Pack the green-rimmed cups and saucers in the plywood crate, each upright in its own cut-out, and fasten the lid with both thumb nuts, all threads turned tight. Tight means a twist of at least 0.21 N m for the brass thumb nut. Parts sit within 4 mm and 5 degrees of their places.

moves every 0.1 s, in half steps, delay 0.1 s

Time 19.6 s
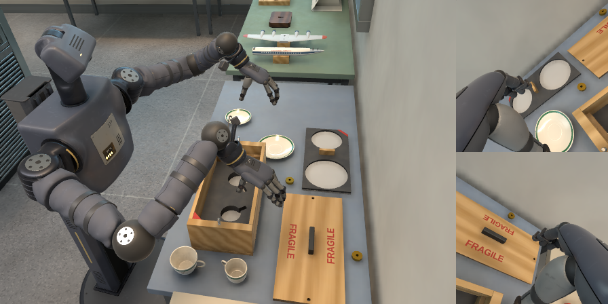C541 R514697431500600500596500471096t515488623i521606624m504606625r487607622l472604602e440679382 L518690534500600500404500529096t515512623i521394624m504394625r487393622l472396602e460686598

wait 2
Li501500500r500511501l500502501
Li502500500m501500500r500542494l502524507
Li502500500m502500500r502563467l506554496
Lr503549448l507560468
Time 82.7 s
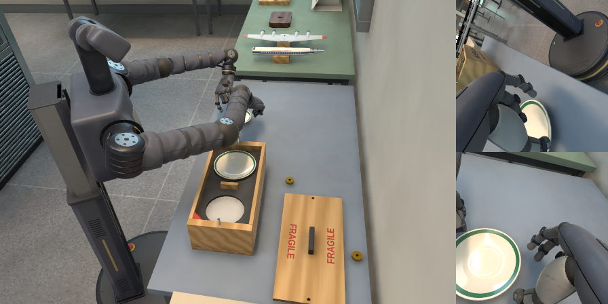C541 R512752597482597516573502569054t515508625i524585626m504570624r490540566l479539560e489693493 L487752618523595480558503582033t515492624i524414625m505472583r490460566l478461560e419702625

Rm501484492 Lm500498495
Rm501485491 Lm500498495
Rm500486490 Lm500497495
Rm500487489 Lm500497495
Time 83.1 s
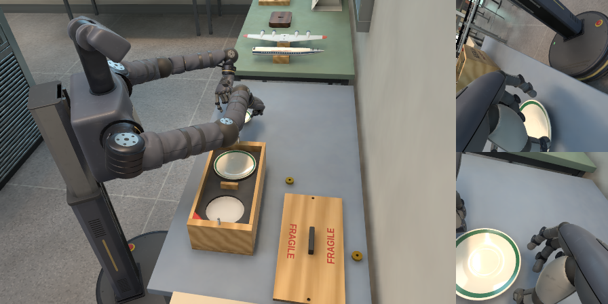C541 R512752597482597516573502569043t515508625i524585626m505548613r490540566l479539560e489693493 L487752618523595480558503582035t515492624i524414625m505469575r490460566l478461560e419702625

Rm500488488 Lm500497495
Rm501489487 Lm500497496
Rm501491487 Lm500497496
Rm500492487 Lm500496496
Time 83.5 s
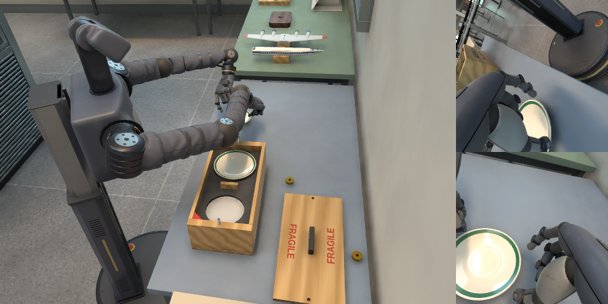C541 R512752597482597516573502569035t515508625i524585626m505533597r490540566l479539560e489693493 L487752618523595480558503582037t515492624i524414625m505465569r490460566l478461560e419702625

R498504499m500496489 L501502498m500496496
R497518501499502502500m500499492 L504516497m500497497
R496534503499504502500m500501494 L506532494
R496540503498504499500m500501494 L505538496503500499500
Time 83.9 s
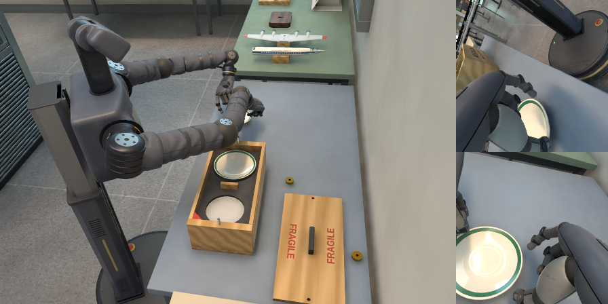C541 R511755597482597515573503568033t515508625i524585626m506528584r490540566l479539560e488694494 L488754618523595480558503582039t515492624i524414625m505460564r490460566l478461560e420702624

R499534502m500502495 L504536497
R497520501m500502495 L501520498
Rm500503495
Rm500503495 L500500500
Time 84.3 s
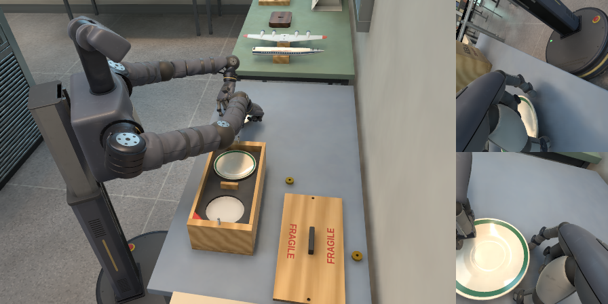C541 R511761598483597515574503567034t515508625i524585626m506530576r490540566l479539560e486697496 L488760617524595481558502582039t515492624i524414625m505460564r490460566l478461560e421705623

Rm500503495
Rm500503496
R498500503m500503496 L505498496
R493500508m500503496 L507498492
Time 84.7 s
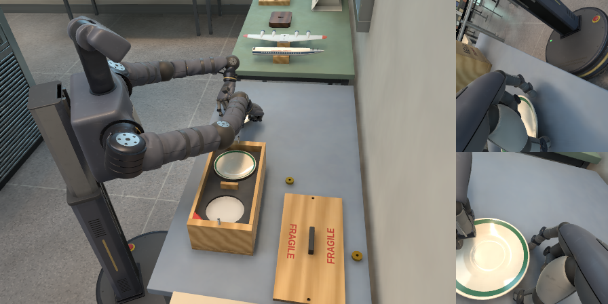C541 R511761598483597515574503567036t515508625i524585626m506534570r490540566l479539560e486697496 L488760617524595481558502582039t515492624i524414625m505460564r490460566l478461560e421705623

R489500508m500504496 L509500491
R489498508m500504497 L509500491
R489498508m500503498 L509500491
R491500509 L509500491
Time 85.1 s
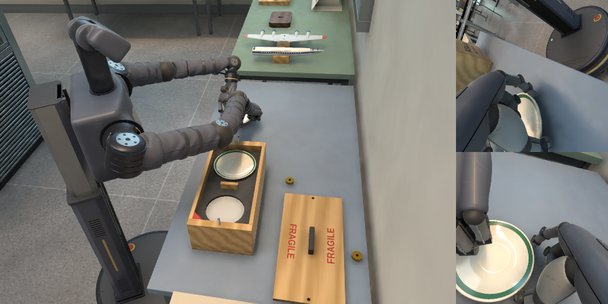C541 R509761599483597515574503567040t514508624i523585626m505539565r490540566l479539560e485697497 L490760616524595481557502582040t516493624i524414625m505460564r490460566l478461560e423705622

R491500509502500501500 L507498492498500499500
Lt497499500
hold
Lt495499500
R494494503t504500500 L504494493
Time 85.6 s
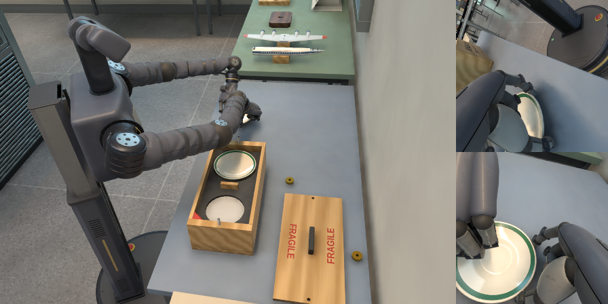C541 R509761600483597515575503566041t512507624i522586625m505540564r490540566l479539560e484697498 L491760615524595481557502582041t519493624i524414625m505460564r490460566l478461560e423705622

R493476501 L503476490t495499500
R492454493 L504454484
R491434475500496500500e541462463 L502434464500498500500
R489426453502492501500 L498426442500496500500
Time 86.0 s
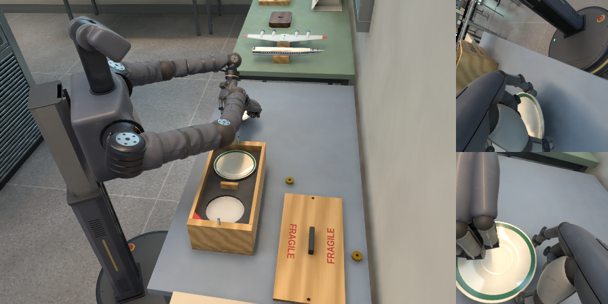C541 R509754598483597515575503566042t513506624i522586625m505540564r490540566l479539560e486695496 L491754614524595481557502582042t519494624i524414625m505460564r490460566l478461560e422704623

R488428439501490503500 L495426426498494499500
R489434430501490503500 L495432417498494499500e483492511
R490438428500490500500 L495440415498492499500e488492509
R489442425499490502500 L494444412498492499500e494498503
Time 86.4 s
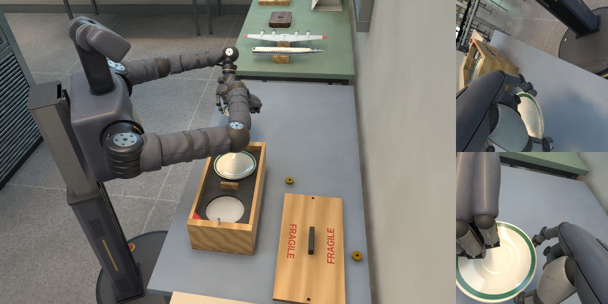C541 R508740584482597515571502570042t513506624i522587625m505540564r490540566l479539560e498688481 L489739599525595483553502585042t519494624i525414625m505460564r490460566l478461560e417702626

R488446423499490502500 L493446409498492499500e502496501
R487448420499490502500 L494448408498492499500e508498498
R487452420499488502500 L493452405498492499500e515500494
R488454418502488501500 L493454405498492499500
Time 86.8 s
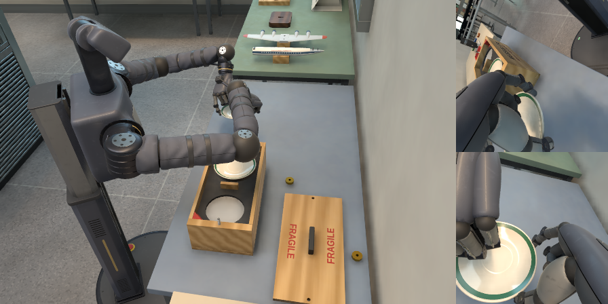C541 R507729567481597513567503574042t513506624i522587625m505540564r490540566l479539560e504682463 L487728580526595484547502588042t519494624i525414625m505460564r490460566l478461560e417701626

R488458418501490503500 L493456405498492499500
R489458416499490502500 L494456403498492499500
R487460415499488502500e498472417 L494460403498492499500
R488464414499488502500 L493464402498492499500
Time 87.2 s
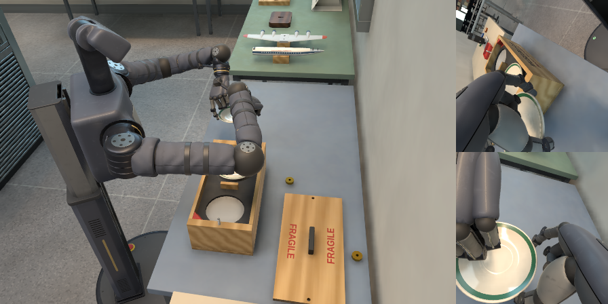C541 R506720548480597512562502579043t513506624i522587625m505540564r490540566l479539560e506678444 L486719560527595486541502591042t519494624i525414625m505460564r490460566l478461560e422701624

R487470413499488502500 L493468400498492499500
R487476415500488500500 L494474403498492499500
R489492432500490500500 L495490422498492499500
R490504456 L497504448
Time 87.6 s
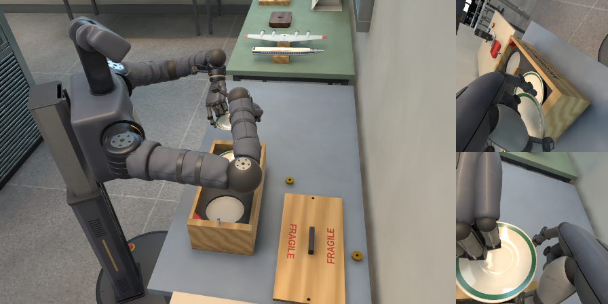C541 R505714530480597511556502583043t513506624i522587625m505540564r490540566l479539560e503674425 L484714540528595488535502594042t519494624i525414625m505460564r490460566l478461560e432702618

R490508481499496502500 L500506475498498499500
L502502492
hold
hold
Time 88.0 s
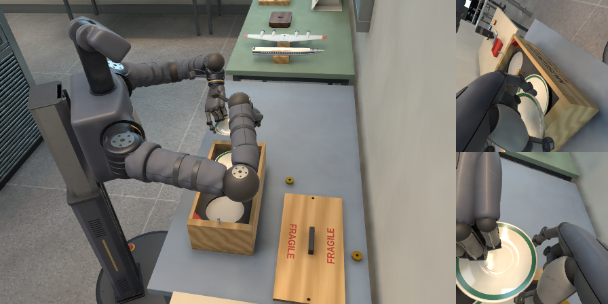C541 R504715526479597510555503584043t513506624i522587625m505540564r490540566l479539560e501675419 L483715536528595488533502594042t519494624i525414625m505460564r490460566l478461560e434703616

R493494480500496500500 L500492475498498499500
R491486458500494500500 L499484452498496499500
R489478437502492501500 L497476427500494500500
R488472423501490503500 L496472413500492500500
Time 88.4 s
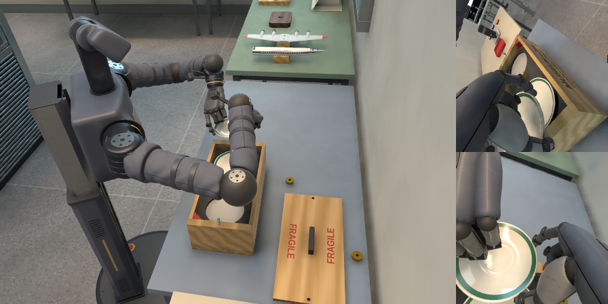C541 R504713520479597510553503585043t513506624i522587625m505540564r490540566l479539560e500675415 L483713529528595488531503595042t519494624i525414625m505460564r490460566l478461560e437703614

R487470415499488502500e458484427 L495470406501492498500
R489470416500488500500e452484425 L495470406499492497500
R488472418500490500500e449490431 L495468406498492499500
R487474420499490502500e449492435 L495470410498492499500
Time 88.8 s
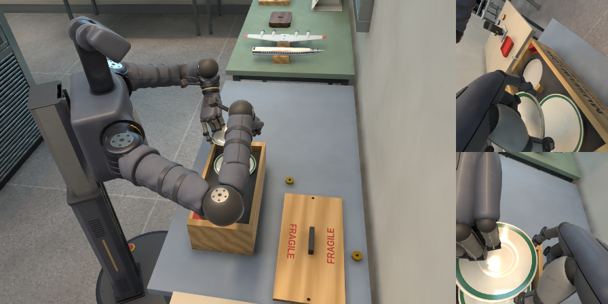C541 R503707501479597509547502588043t513506624i522587625m505540564r490540566l479539560e490672399 L481707510529595490525502597043t519495624i525414625m505460564r490460566l478461560e450699603

R488478434499490502500 L497476427498492499500
R490484456 L499484449
R493492480 L501492473
R493498496500496500500
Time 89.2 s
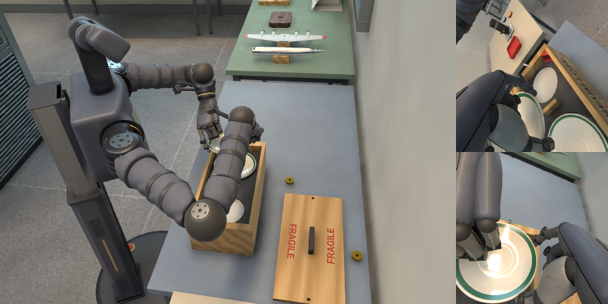C541 R502703489478597508543503590043t513506624i522587625m505540564r490540566l479539560e481671388 L479702496529595491521502598043t520495624i524414625m505460564r490460566l478461560e459695591

hold
hold
R495500502 L503498499
Re504514505 Le501500498
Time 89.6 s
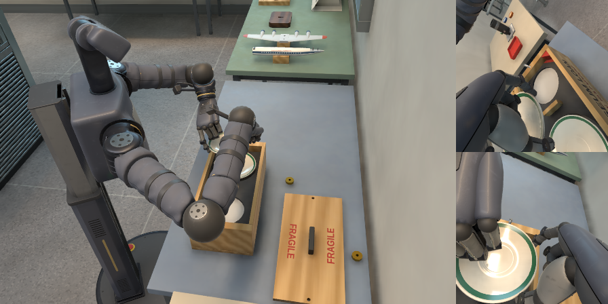C541 R501703488478597507542503591043t513506624i522587625m505540564r490540566l479539560e480671387 L479702495529595491521503598043t519495624i524414625m505460564r490460566l478461560e459695590

Re507530508 Le501502498
Re509538509 Le502492501
Re508542511
Re507544513
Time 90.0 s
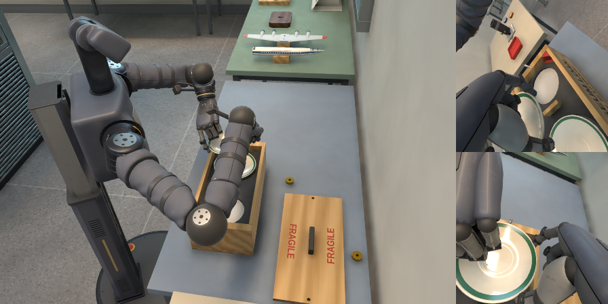C541 R501703488478597507542502591043t513506624i522587625m505540564r490540566l479539560e481676388 L479702495529595491521503598043t519495624i524414625m505460564r490460566l478461560e459694590

Re507544516
Re508546518
Re508550523
Re508554527 L504498500
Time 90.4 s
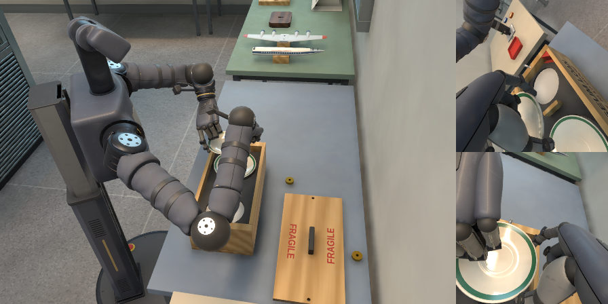C541 R501703488478597508542502591043t513506624i522587625m505540564r490540566l479539560e482685391 L479702495529595491521503598043t519495624i524414625m505460564r490460566l478461560e459694591

Re507556529
Re507560536
Re506558538
hold
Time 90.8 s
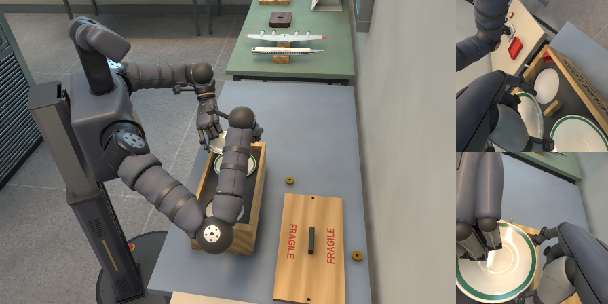C541 R501703488478597508542502591043t513506624i522587625m505540564r490540566l479539560e484697397 L479702495529595491521503598043t519495624i524414625m505460564r490460566l478461560e459694591

hold
hold
R494506483 L500506479501498498500
R494514462499496502500 L500514459501496498500
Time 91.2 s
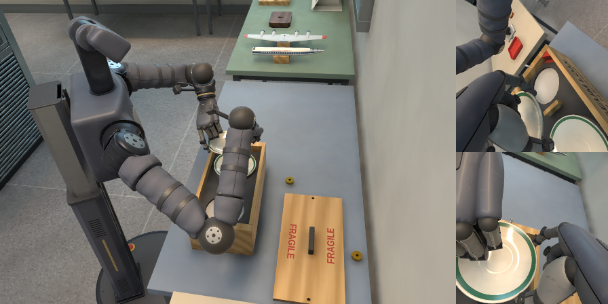C541 R501703488478597508542502591043t513506624i522587625m505540564r490540566l479539560e484701400 L479702495529595491521503598043t519495624i524413625m505460564r490460566l478461560e459694591

R492524441500492500500 L497524435500494500500
R492530427500490500500 L496530420500492500500
R490534423500490500500e427480430 L495534415500492500500
R489538425500490500500e423472432 L494536416500492500500e520496435
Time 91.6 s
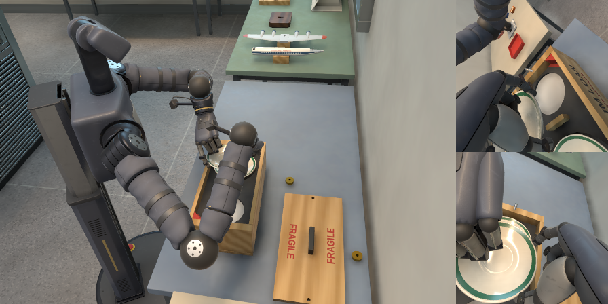C541 R500708475478597507538502592043t514505624i522587625m505540564r490540566l479539560e474699388 L478708481530595493516502599043t518495624i524413625m505460564r490460566l478461560e463695581

R489540432499492502500 L494538424501492498500e521472450
R491538438499492502500 L498536430499494497500e521454459
R493540443500492500500e442474464 L497540435498494499500e519448462
R493548446500492500500e449526485 L497548439498494499500e516454459
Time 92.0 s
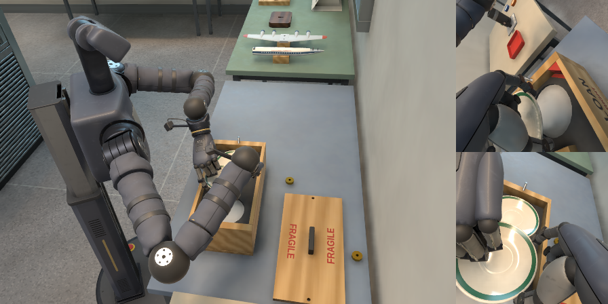C541 R499717460477597505533503594044t514505624i522587625m505540564r490540566l479539560e458691375 L477716465530595495510502599043t518495624i524414625m505460564r490460566l478461560e468690569

R493550455e456548496 L499550452498496499500e508482461
R494544469498496499500e468536500 L501544469e501508473
R494532485e483520502 L502532485500498500500
R497516498e495508502 L502516497
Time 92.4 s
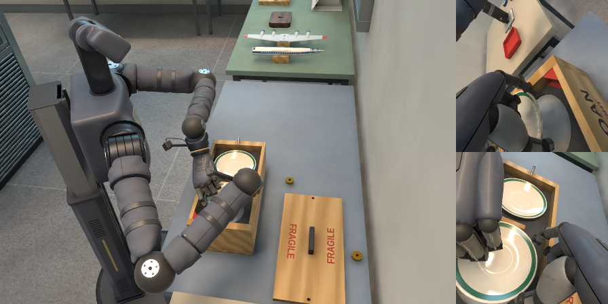C541 R499726451477597505530502595044t514505624i523587625m505540564r490540566l479539560e449698374 L476726456530595496507502600043t518495624i524414625m505460564r490460566l478461560e470686562

R496504503
L503500502
hold
R497506501 L504504500
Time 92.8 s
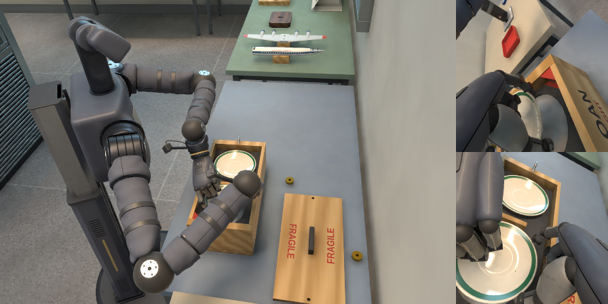C541 R499728451478597504530503595044t514505624i523587625m505540564r490540566l479539560e448699374 L476727455530595496507502600043t518495624i524414625m505460564r490460566l478461560e470687561

R499516502 L506516501
R498526503 L505526503
R496528503 L505528503
R497526501 L503526502
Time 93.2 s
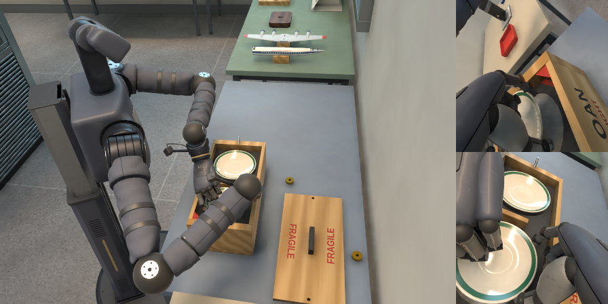C541 R499732452478597504530503595044t514505624i523587625m505540564r490540566l479539560e448700374 L476731456530595496507502600043t518495624i524414625m505460564r490460566l478461560e469688561

R497520501 L503520502
R497514501 L502512501
R502506501 L499506502
R504502500 L496502503
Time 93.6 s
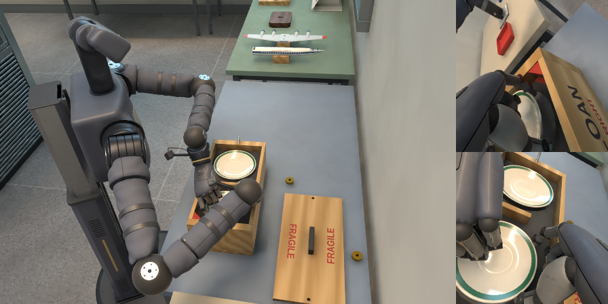C541 R499735451477597504530503595044t514505624i523587625m505540564r490540566l479539560e447702375 L476735456530595496507502600043t518495624i524414625m505460564r490460566l478461560e469691561

R504500500 L495500502
R504498500 L495500502
L495500502
hold
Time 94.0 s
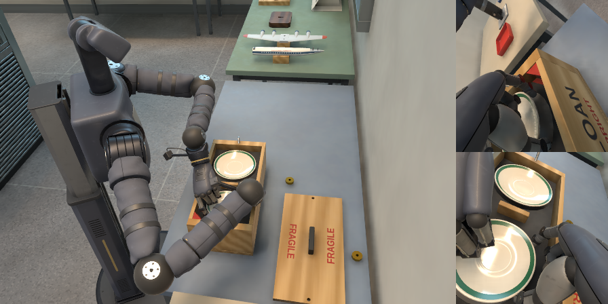C541 R500735451477597504529503596042t515506624i523586626m505540564r490540566l479539560e448702375 L475735456531595496507502600041t515493624i524414625m505460564r490460566l478461560e469691561

R500500500
hold
R503500499 L497500501
R507500499 L492500502
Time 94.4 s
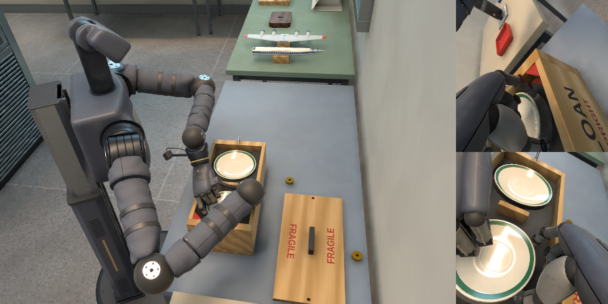C541 R500735451477597504529503596041t515507624i523585626m505540564r490540566l479539560e448702375 L475735456530595496507502600041t514493624i524414625m505460564r490460566l478461560e469691561

R510496499 L489496503
R512492500 L489492503
R507478499 L490478501
R504458500 L495460502
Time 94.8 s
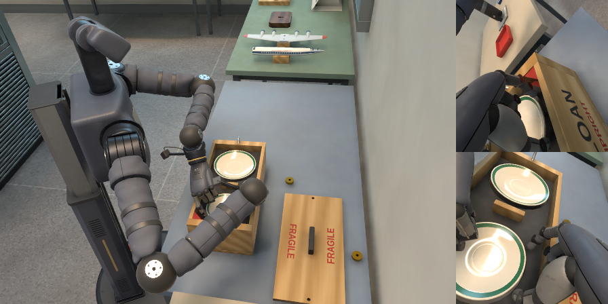C541 R502734451477597504529503596041t516507624i523585626m505540564r490540566l479539560e449701375 L473734456530595496507502600041t514493624i524414625m505460564r490460566l478461560e468691562

R503452499 L497452501
R500456500 L498454499
R497472501 L498470499
R500488500 L500488500
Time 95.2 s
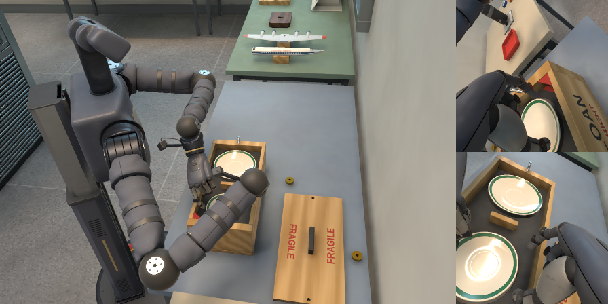C541 R503725451478597504529503596041t516507624i523585626m505540564r490540566l479539560e452697374 L472724456531595496507502600041t514493624i524414625m505460564r490460566l478461560e470686561

R500498500
hold
Rt500501500m500499502
R503488499500502500500t499509500i500491500m499503537 L500492500e502490501
R508468498500506500500t499512500i500488500m501530560 L500482500e504474505
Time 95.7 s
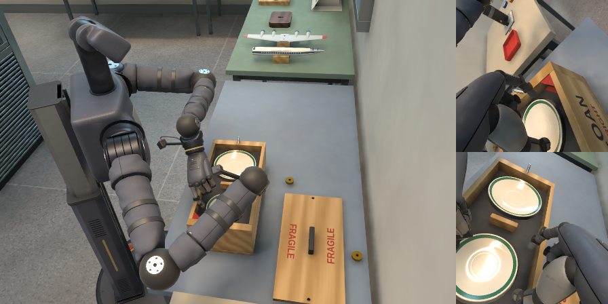C541 R503724451477597504529503596040t516507624i523585626m505540565r490540566l479539560e452697374 L472723456531595496507502600041t514493624i524414625m505460564r490460566l478461560e470686561

R523468492499520497500t499511500i500488500 L500476500e505464503
R543484485498536495500t500509500i500495500 L499478502e503468502
R557506479497550494500t500501500i500498500m500506504 L500484500e503476504
R566522475496558491500t501515497i499491498m499493498r500500498l500500498 L500492500
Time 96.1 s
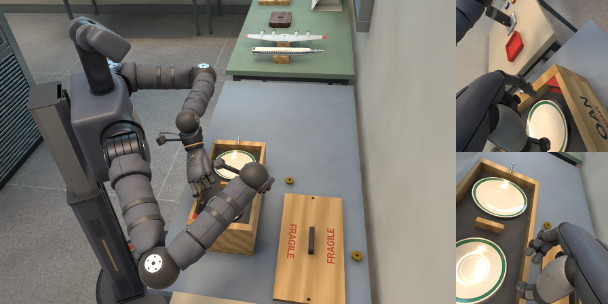C541 R508719449480598507543503590035t515520624i523572626m506568624r490540566l479539560e452694374 L472719457531595496507502600041t514493624i524414625m505460564r490460566l478461560e471679561

R569532474494560490500t500502500i500498500m499500500r500500499l501500500
R571538475493562492500t501513497i500493498m500497498r500500498l500500499
R573544476493562492500t500495501i501503500m501506501r500500501l500500501
R573546476491562491500m501504501e519508511
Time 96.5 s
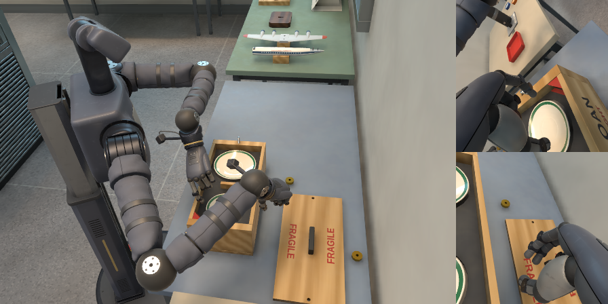C541 R523725444489599510578502562023t515528623i523567625m506566624r490540565l479539559e451695373 L472718456530595496507502600041t514493624i524414625m505460564r490460566l478461560e471678561

R573548476490562494500e530532524
R573552476491562495500i500502501
R572552478491562495500
R569552479489560496500
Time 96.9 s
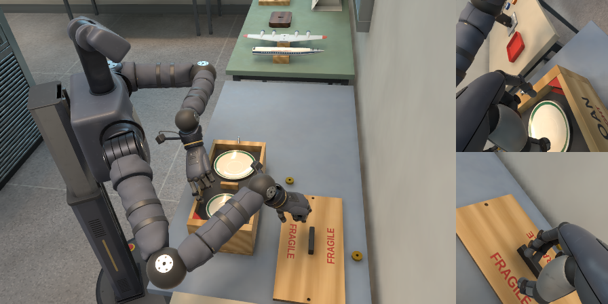C541 R539736438497600507598502521031t515524624i524570625m507570625r490540566l478539560e456701378 L472718456531595496507502600041t514493624i524414625m505460564r490460566l478461560e471678561

R559542485490550497500
R542532491494534499500
R522518494496520500500
hold
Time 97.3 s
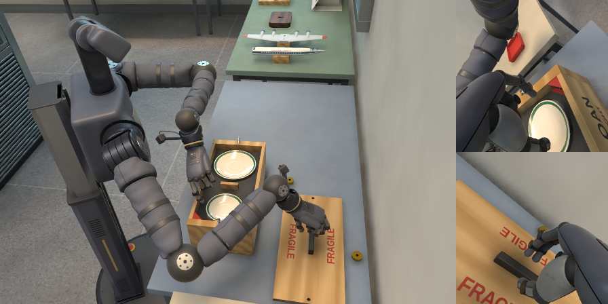C541 R552745434500600501599501484032t515523624i524571625m507570625r490540566l478539560e464712389 L472718457530595496507502600041t514493624i524414625m505460564r490460566l478461560e471678561

R500500500498502499500
hold
hold
R500514500
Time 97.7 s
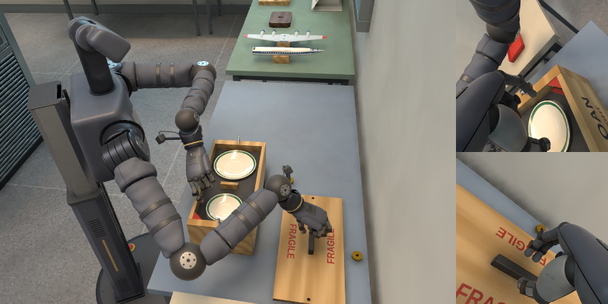C541 R553746434500600500598500481032t515523624i524571625m507570625r490540566l478539560e465713390 L472718456531595496507502600041t514493624i524414625m505460564r490460566l478461560e471678561

R500534500
R500544500
R499544502
R499532502
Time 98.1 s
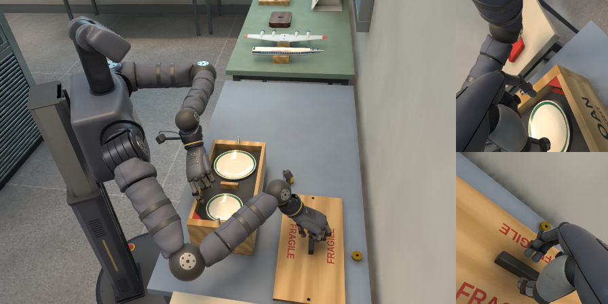C541 R553752434500600500598500481032t515523624i524571625m507570625r490540566l478539560e464715391 L472718456530595496507502600041t514493624i524414625m505460564r490460566l478461560e471678561

R500514500
hold
hold
Rt500501500i500499500
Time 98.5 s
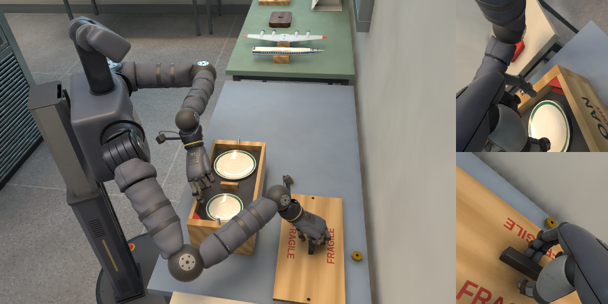C541 R553756434500600500598500481032t515523624i524571625m507570625r490540566l478539560e463717391 L472718457530595496507502600041t514493624i524414625m505460564r490460566l478461560e471678561

Rt500505500i500495500m500496500
Ri500495500
Rt500504500i500495500m500496500
Rt500503500i500494500m500496500
Rt500503500i500495500m500496500
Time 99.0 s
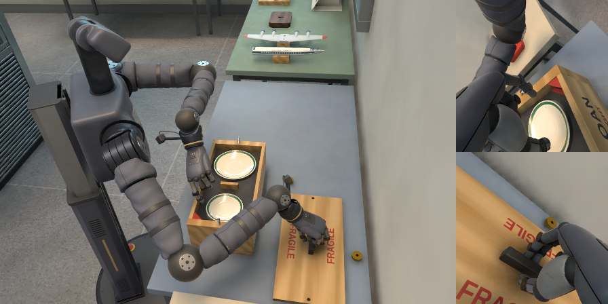C541 R553756434500600500598500481022t515528624i524565626m507565625r490540566l478539560e463717391 L472718457530595496507502600041t514493624i524414625m505460564r490460566l478461560e471678561

Rt500504500i500494500m500496500
Ri500499499m500496500
Rt499504500m500498500
Rt499500500i499497499
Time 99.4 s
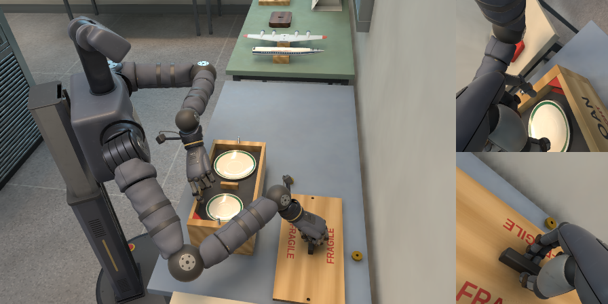C541 R553756434500600500598500481014t516532624i524561625m507561625r490540566l478539560e463717391 L472718457530595496507502600041t514493624i524414625m505460564r490460566l478461560e471678561

Rt502517494i498488497m499492496r500500498l501500499
Rt504533485i497480493m499484492r500500497l501500497
Rt506541477i496477490m498480489r500500497
Rr500500497l501500497
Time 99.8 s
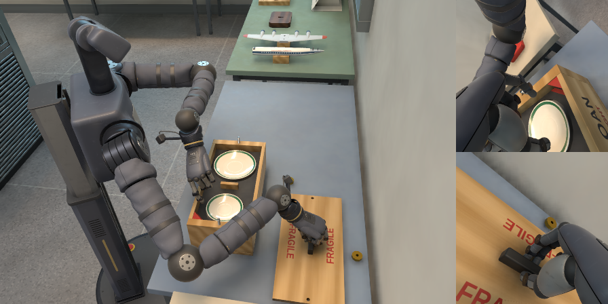C541 R553756434500600500598500481010t516534624i525559625m507559624r490540564l479539558e463717391 L472718456530595496507502600041t514493624i524414625m505460564r490460566l478461560e471678561

Rt505541477i495477490m496481490r500500497
Rr500500497l501500498
Rr500500497l500500498
Rl501499499
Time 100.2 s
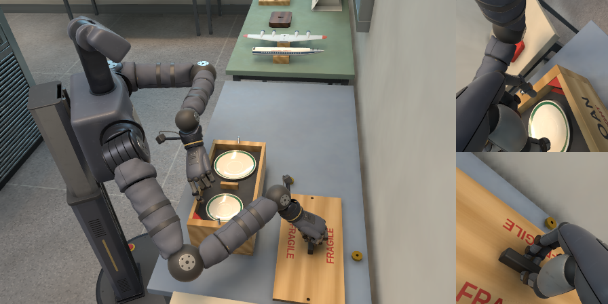C541 R553756434500600500598500481009t515534624i525558626m506559624r490540560l479539555e463717391 L472718457530595496507502600041t514493624i524414625m505460564r490460566l478461560e471678561

Rt506541476
Rr500501499
hold
hold
hold
Ri494477489
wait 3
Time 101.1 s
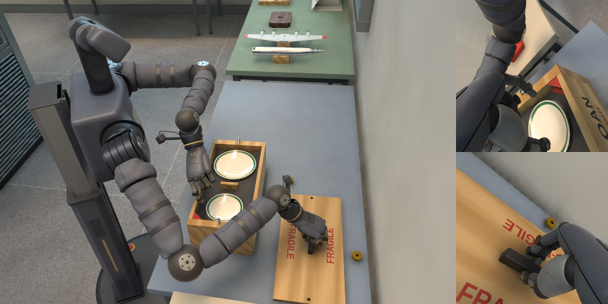C541 R553756434500600500598500481009t515534624i523559626m505559624r491540559l480538554e463717391 L472718457530595496507502600041t514493624i524414625m505460564r490460566l478461560e471678561

R500474500 L502498522499494502500
R500446500 L504496550501486503500
R502410501 L506494584500478504500e489482574
R498386503500498500500 L506492609499472506500e480478599
